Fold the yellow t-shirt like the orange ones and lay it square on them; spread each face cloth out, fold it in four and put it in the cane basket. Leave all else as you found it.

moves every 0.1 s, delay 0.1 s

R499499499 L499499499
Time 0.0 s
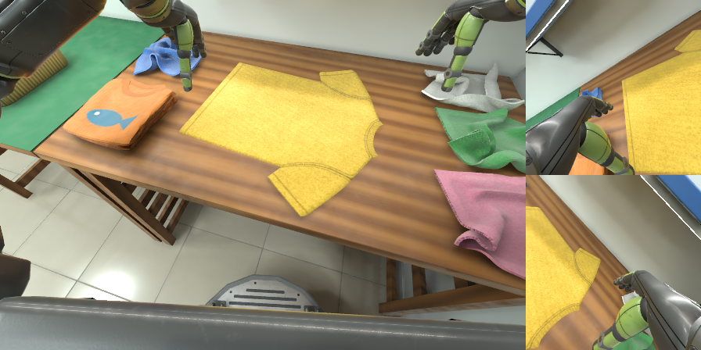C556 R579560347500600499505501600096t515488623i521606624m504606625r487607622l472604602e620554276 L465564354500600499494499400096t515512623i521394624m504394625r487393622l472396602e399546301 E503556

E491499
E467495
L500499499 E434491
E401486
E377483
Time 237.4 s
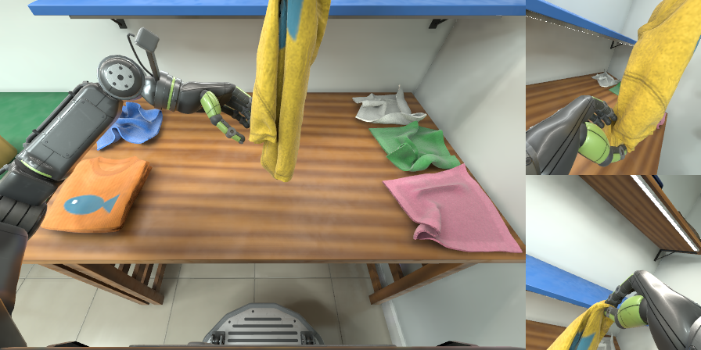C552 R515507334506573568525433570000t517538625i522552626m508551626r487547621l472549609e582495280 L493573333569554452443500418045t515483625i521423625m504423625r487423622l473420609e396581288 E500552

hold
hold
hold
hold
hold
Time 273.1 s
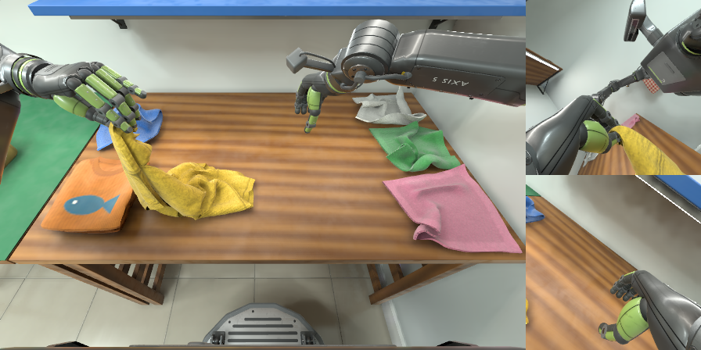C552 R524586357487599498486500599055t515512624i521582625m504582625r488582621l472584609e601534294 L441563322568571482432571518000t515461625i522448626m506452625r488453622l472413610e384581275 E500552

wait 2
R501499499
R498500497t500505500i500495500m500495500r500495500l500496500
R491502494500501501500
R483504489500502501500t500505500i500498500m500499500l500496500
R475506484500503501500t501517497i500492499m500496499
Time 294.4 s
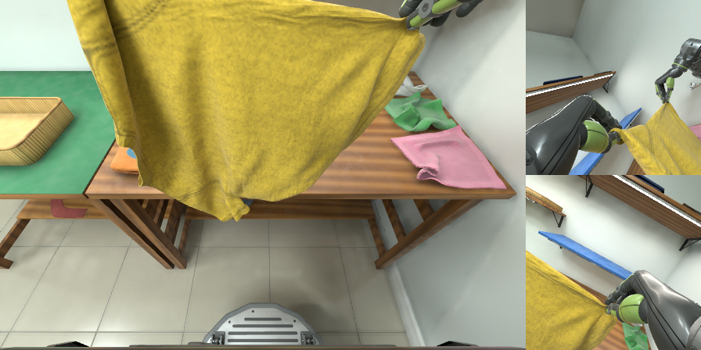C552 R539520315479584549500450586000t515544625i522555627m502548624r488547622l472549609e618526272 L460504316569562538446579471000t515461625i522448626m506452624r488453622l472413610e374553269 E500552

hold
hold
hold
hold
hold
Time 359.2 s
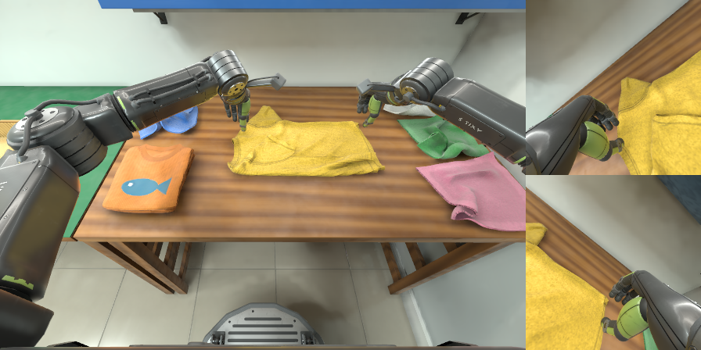C551 R572601381500599515500485599037t515521624i521573625m505573625r487572621l472575609e614562284 L486605379500600498501498400022t515472625i521435625m504435625r487434622l472432609e423560309 E500552

B542495499
B541495499
L500498498 B532496500
B518498500
hold
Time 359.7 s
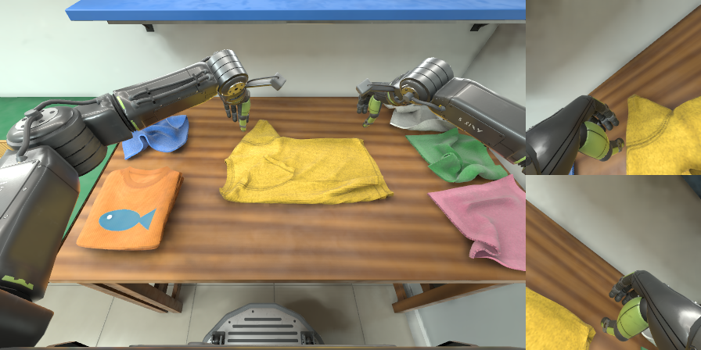C552 R572603378500599514500486599037t515521624i521573625m505573625r487572621l472575609e613562281 L486607376500600496501496400022t515472625i521435625m504435625r487434622l472432609e423560306 E500552

hold
hold
hold
hold
hold
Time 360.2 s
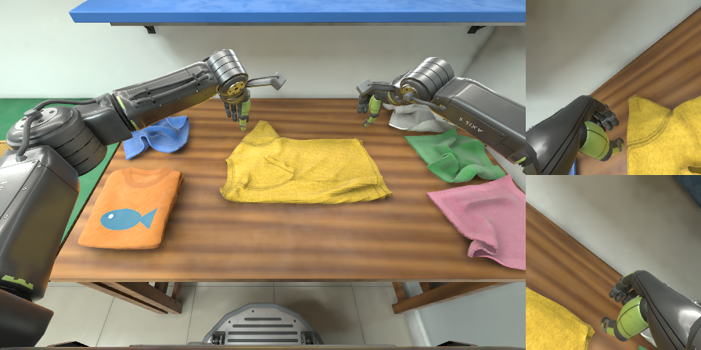C552 R572602380500599514500486599037t515521624i521573625m505573625r487572621l472575609e614562284 L486606378500600497501497400022t515472625i521435625m504435625r487434622l472432609e423560309 E500552

hold
hold
hold
hold
R497502497499500500500t500502500r500499500l500499500 L503501503t500506500i500494500m500494500r500494500l501494500
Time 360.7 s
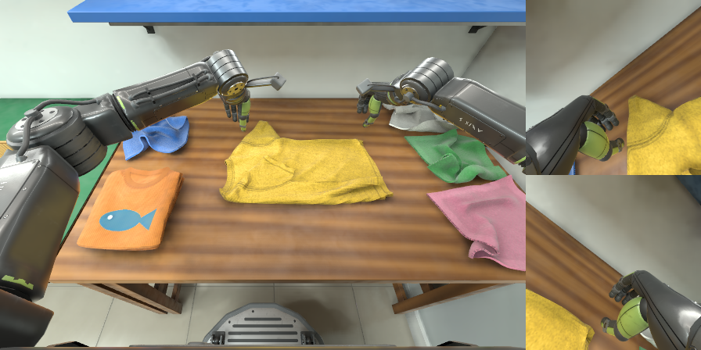C552 R572602380500599514500486599037t515521624i521573625m505573625r487572621l472575609e614562284 L486606377500600497501497400022t515472625i521435625m504435625r487434622l472432609e423560308 E500552

R493504493497500500500t501512498i500495499m500498499 L508503506
R490507489495500500500t500505500i500498500m500499500 L512504510
R489509487494500500500t501513497i500493499m500496499 L515505514l500499500
R488511487493500500500t499494501i500501501m499500501 L517506515
R488511487493500500500 L516506514500500500500
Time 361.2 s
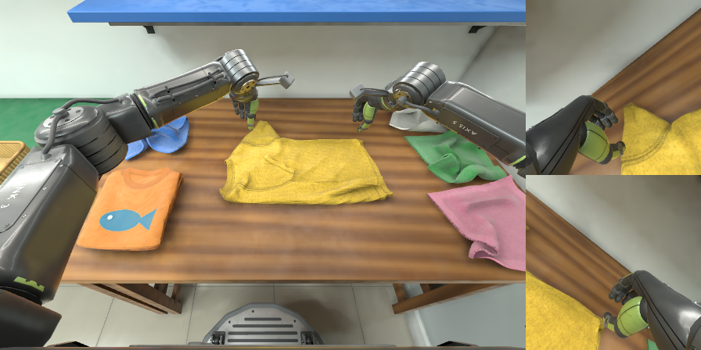C552 R568606375500600506500494600022t516532623i521568624m504570624r487572621l472574609e613563284 L492608383500600496501496400033t515477625i521429625m504429625r487428622l473426609e431561310 E500552

R488510487494500500500 L514505514
R490508489495500500500 L512504512
R492505491496500500500 L510502508
R494503494497500500500 L506501505
L502500502
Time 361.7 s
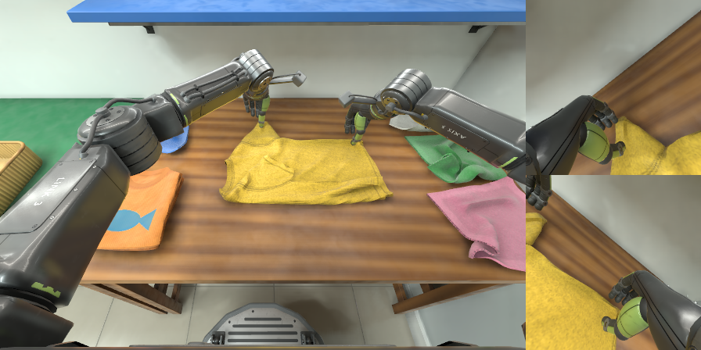C552 R563611369500600497500503600033t515523624i521571625m504571625r487572621l472574609e611564285 L499611389500600496501496400033t515477625i521429625m504429625r487428622l473426609e444561311 E500552

hold
R499498499
hold
Rr500497500l500496500 Lt501498500i500499500r500502500l500502500
R501500500t501509498i500495499m501498499 L500500500t501493499i500502500m500501500
R501502502t500503500i500498500m500497500 L501501500t500499500m500502500
R502503503t501512498i500494499m500496499 L501502500t500494499i500503500
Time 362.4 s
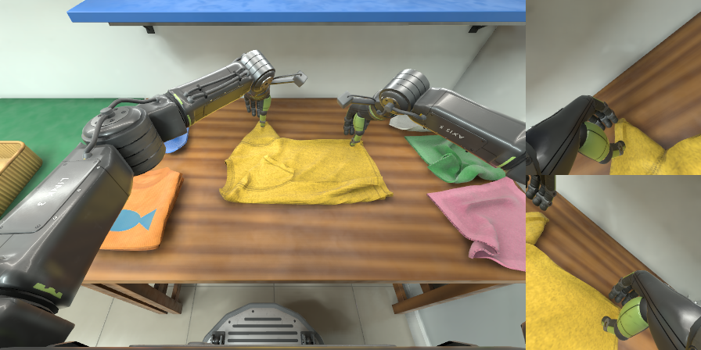C552 R563612369500600496500504600031t515524624i521570625m504571625r487569621l472571609e611564286 L499612390500600496501496400031t515475624i521429625m504429625r487429622l473428609e446561311 E500552

R502502503t500498501i500501500m500499500 L500503500t500502500i500501500
R502502502t501508498i500495499m500498499 L500503500t500502500
R501502502t500494502i500502501m500501501 L500502500
Rt500495501 L500500500
Rm500501501
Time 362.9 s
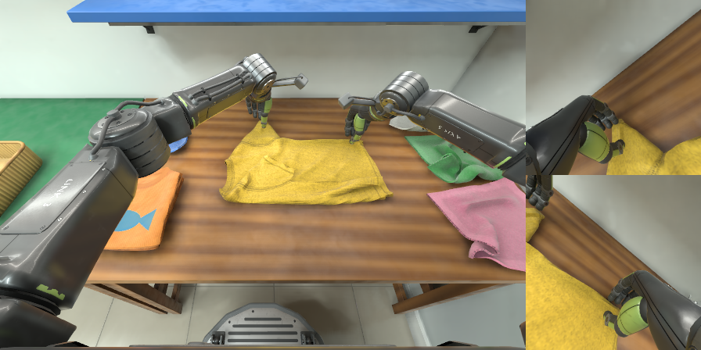C552 R564614371500600496500504600019t516532623i521565625m504568624r487569621l472571609e610565286 L500614391500600496501496400029t515475624i521431625m504431625r487430622l473428609e448562311 E500552

hold
hold
R499499499 L499499499
R500503499 L499502499
R500506499 L499506498
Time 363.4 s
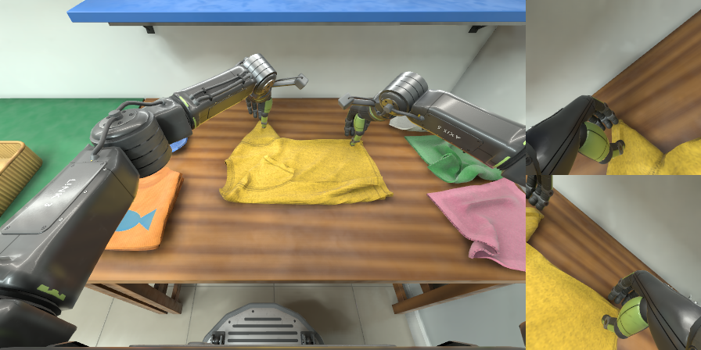C552 R564614371500600496500504600028t515525624i521568626m504569625r487569621l472571609e610565286 L500614391500600496501496400029t515475624i521431625m504431625r487430622l473428609e448562311 E500552

R500508499 L499507498
R499507500 L498507498
R499507500 L499507498
R499507499 L499507499
R499506498 L499504499
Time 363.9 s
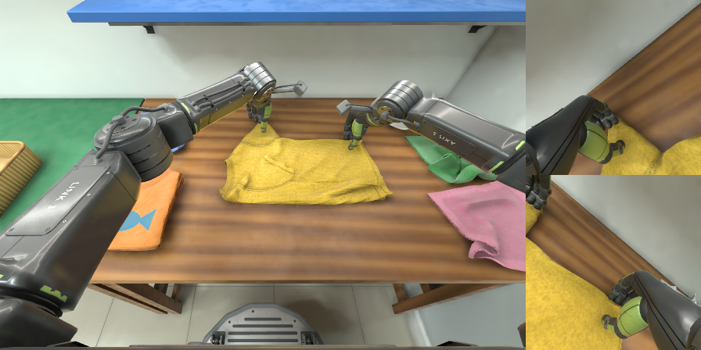C552 R565619371500600496500504600028t515525624i521568626m504569625r487569621l472571609e610566286 L500619391500600496501496400029t515475624i521431625m504431625r487430622l473428609e448565310 E500552

R499503499 L499502498
R499503499 L499502498
Ri501501500 L499503499
L499503499499500500500
Ri501502500 L499503499m500499501
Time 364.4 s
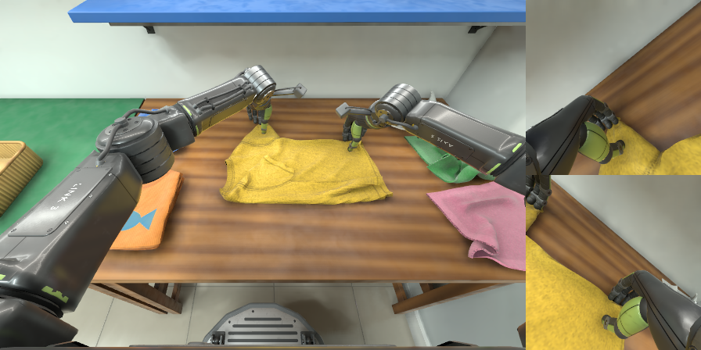C552 R565620372499600496500504600028t515525624i521567625m504568625r487569621l472571609e610567287 L500620391500600497501497400029t515475624i521431625m504431625r487430622l473428609e449566311 E500552

hold
Li500499501
Rt500501500
Lm500498501
hold
Li501498500m500498501
hold
Ri499502501 Lm500497502
Li500498500
Rt500505500i500497500m500495500r500496500l500495500 Lt500496500i500503500m500503501r500505500l500505500
Ri500495500 L499503498i499504500m500504500
Rm500495500r500496500l501495500 L499503497t500496500m500505500r500505500l500505500
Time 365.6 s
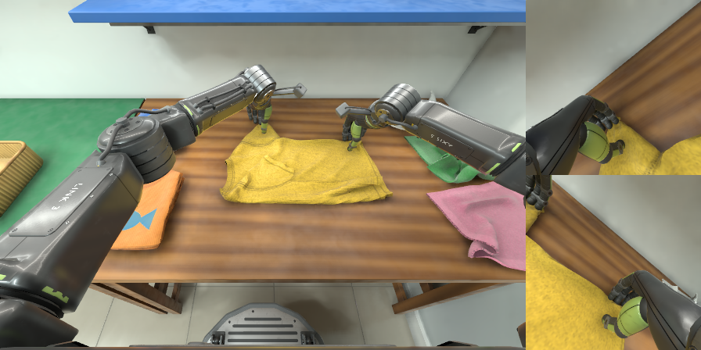C552 R564620372499600496500504600025t515527624i521567625m504566625r487567621l472568609e610567287 L500620391500600496501496400026t515474624i521432625m504433625r487432622l472431609e449565311 E500552

Rt500505500i500495500m500495500r500496500l501495500 L499502496t500496500i500505500m500504500r500505500l500505500
Ri500494500m500495500r500496500l500495500 L498502496t500496500m500504501r500505500l500505500
Rt500505500i500494500m500495500r500496500l500495500 L499503496t500496500i500505500m500504501r500506500l500505500
Rt500506500i500494500m500495500r500496500l500495500 L499503496t500496500i500505500m500504500r500506500l500505500
Rt500506500i500494500m500495500r500496500l500495500 Lt500496500i500505500m500504500r500506500l500505500
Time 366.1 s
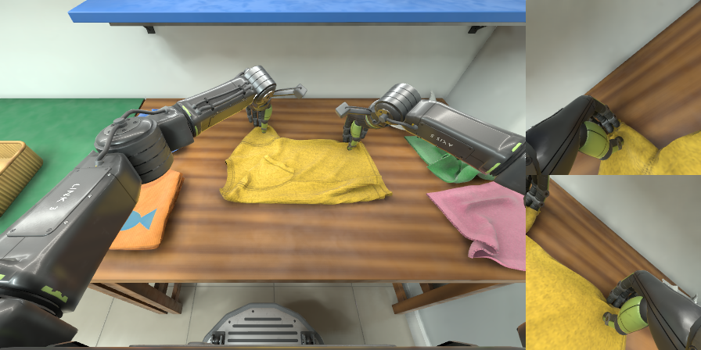C552 R564620372499600496500504600013t515531625i521559626m504558625r487561621l472560609e610567287 L501620390500600496501496400014t515468624i521439625m504440625r487441622l472438609e448566311 E500552

Ri500494500m500495500r500495500l500495500 L498502497t500496500i500505500m500504500r500506500l500505500
R500503499t500501499i500494499m500494499r500495500l500495500 Lt500495500i500505500m500504501r500506500l500505500
R500502499i500493499m500494500r500495500l500495500 L499503498t500495500i500505500m500504501r500506500l500505500
Ri500494499m500494500r500495500l500495500 L499503499t500494500i500506500m500504501r500506500l500505500
Ri500495499m500495500r500495500l500496500 Lt500493499i500506499m500505500l501506500
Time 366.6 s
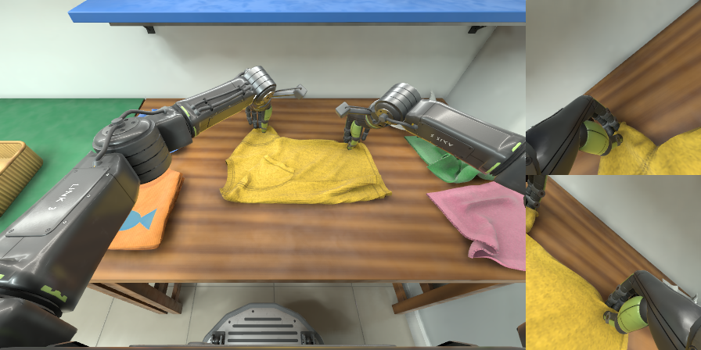C552 R564620372499600496500504600003t515532625i521551626m504550625r487553621l472552609e610567287 L500620390500600496501496400002t515464625i521446626m504447625r487450622l472446609e448566311 E500552

Rt502517495i499493497m501497498r500494500 Lt500492499i500507498m500505500
R499503498t504532487i498486493m501494495 L499503498t501491497i499505498m500501499
Rt506544478i498480489m501490494 Lt503475490i498513495m500505497
Rm501490494 Lt505461480i497521490m501509494
Lt507456475i498525488m501511494
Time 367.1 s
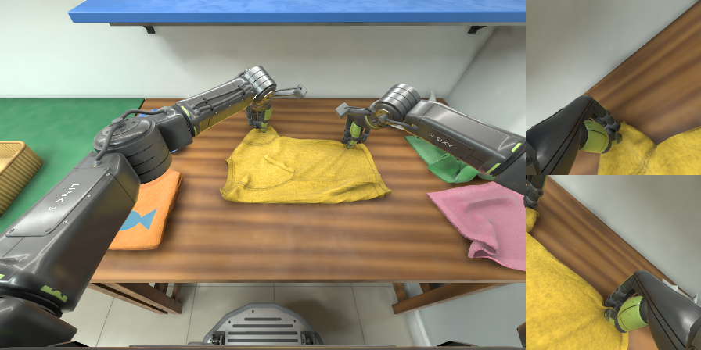C552 R564620372499600496500504600000t515537624i522549625m505548625r487547622l472549609e610567287 L501620390500600496501496400000t514461625i521448626m504450625r487453622l473452609e448566311 E500552

Ri497477488m500489494
Rt506540478i497475488m503489495 Lt506458475
Rm502489494
Rm500488493 Li497526487
R500501499500500499500t506541477i496475487m502488493 L498499498501500500500
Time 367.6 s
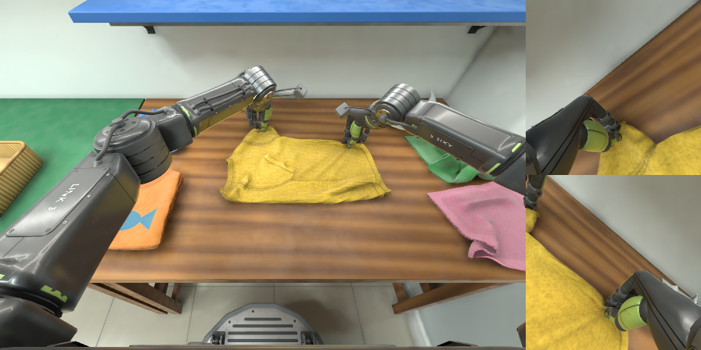C552 R564620372499600496500504600000t515537624i522550625m503547625r487547621l472549609e610567287 L501620390500600496501496400000t515460625i521448626m506450625r487453622l473452609e448566311 E500552

R501498499502500499500m502488494 L498494497503500500500
R502494498504500499500 L497486495506500500500t506458475
R502490497506499499500 L497479491509500500500
R502488497507499500500m501488493 L496476488510500500500
R501488497507500500500 L497477487509501499500
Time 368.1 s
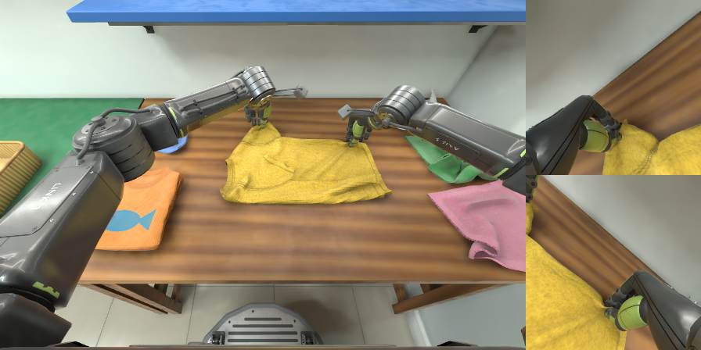C552 R565617371501600503499497600000t515537624i522550625m505547626r487547621l472549609e612567284 L500613387500600506501506400000t515459625i522448626m506449625r487453622l473452609e441565310 E500552

R502490497506500500500 L497479486507501499500
R501491496506500500500 L497480485506500500500
R502492494506500500500 L497481483506500500500e486492499
R503493493506500500500 L497482480506500500500
R502494492506500500500 L497484478505500500500
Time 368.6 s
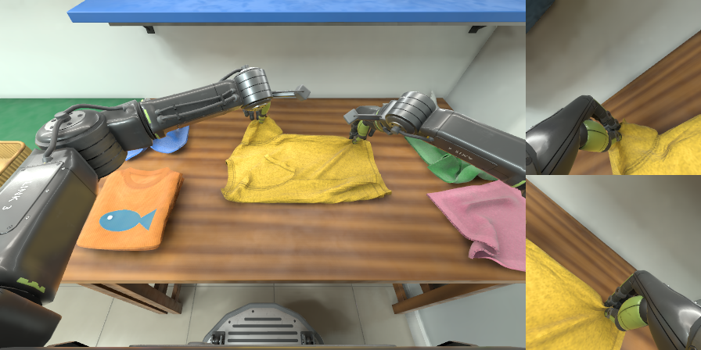C552 R567613369500599514499486599000t515537624i522550625m504547626r487547621l472549609e616566280 L498603380500598520500520402000t515459625i522448626m506449625r487453622l473452609e430562310 E500552

R501494492505500500500 L498488477504500500500
R502495492504500500500 L497492477504500500500
R501497492503500500500 L498495476503500500500
R501497492503500500500 L498498475502500500500
R501497492503500500500 L498498475502500500500e492499498
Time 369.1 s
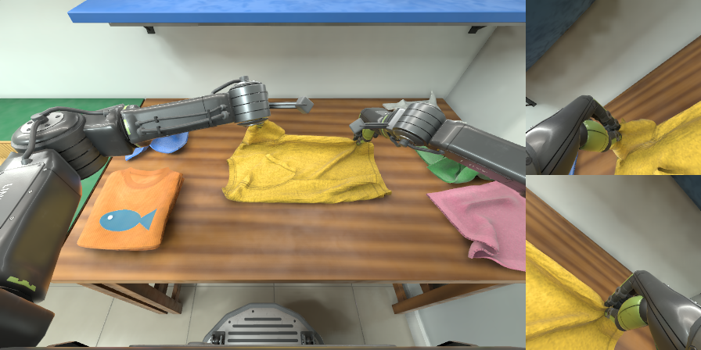C552 R568611366500598522499478598000t515538624i522550625m504547626r487547621l472549609e620566274 L498598368501596528500528404000t515459625i522448626m506449625r487453622l473452609e423562308 E500552

R501498492503500500500 L498498475
R501498492503500500500 L498497475501500500500
R501498492503500500500 L499499475502500500500
R501499491503500500500 L499501476
R500500491503500500500 L499504476502500501500
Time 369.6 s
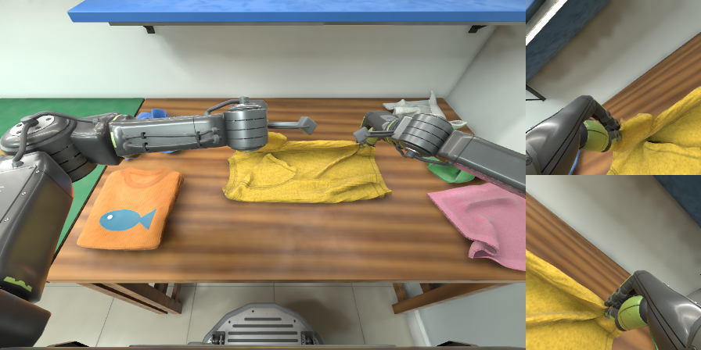C552 R569610362500596528499472596000t515538624i522550625m504547626r487547621l472549609e622566270 L497597355501595531500531405000t515459625i522448626m506449625r487453622l473452609e420562307 E500552

R501501491504500500500 L499508476e499505499
R501501491504500499500 L499512477501500500500e500506499
R499502491503500500500 L499513479501500500500e501508499
R499503492502500500500 L499515480501500500500e501512498
R500503493 L500515482e502512498
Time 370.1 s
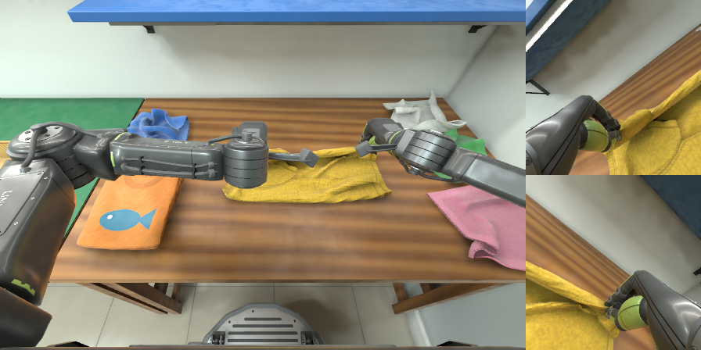C552 R569612358500594534499466594000t515538624i522550625m504547626r487547621l472549609e624567266 L497603343500594534500534406000t515459625i522448626m506449625r487453622l473452609e419565307 E500552

R500504494 L500516485e502509499
R499504494 L499516487
R499503495 L499512490
R500502497 L499509493
R500501498 L499505496
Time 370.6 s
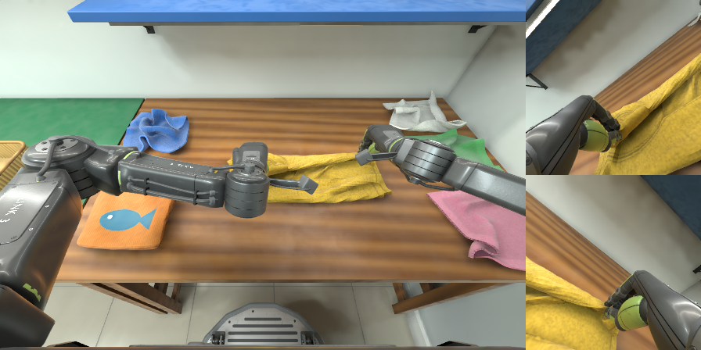C552 R569614356500594534499466594000t515538624i522550625m504547626r487547621l472549609e625568264 L497611336500594534500534406000t515459625i522448626m506449625r487453622l473452609e420571306 E500552

hold
L499499499
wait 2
R499497501 L499496501
R498495503499500500500 L499490504
R498493505498500500500 L500484510499500500500
R498491508497500500500 L500479515
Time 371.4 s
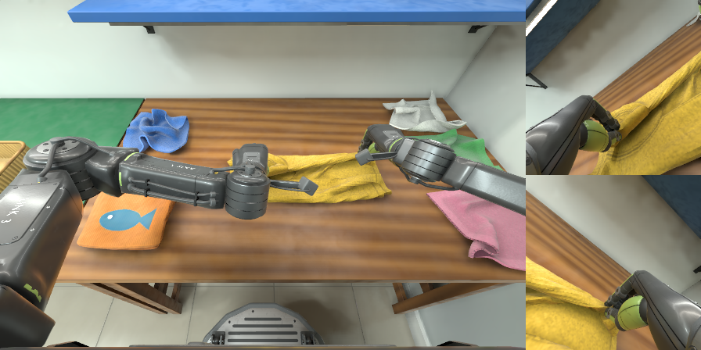C552 R569614356500594533499467594000t515538624i522550625m504547626r487547621l472549609e625567264 L497610337500594534500534406000t515459625i522448626m506449625r487453622l473452609e420571306 E500552

R498491510497500500500 L501478517499500500500
R497494511496500500500 L501480519498500500500e500486503
R498496511496500500500 L501483520e501486503
R498497511497500500500 L500484523499500499500e501489502
R498498511497500500500 L500486524498500499500e502490502
